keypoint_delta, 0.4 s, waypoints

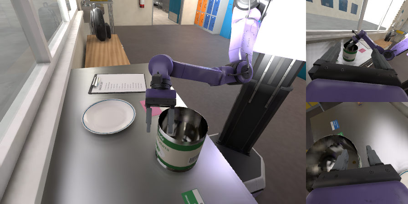R 37 363 342, -1 65 -76, -100 0 1, 56. L 424 142 217, -89 7 45, 45 -5 89, 94. Camera 1257, 3 60 80, 100 -5 0

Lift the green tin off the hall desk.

R500500500451500500549500499 L500500500
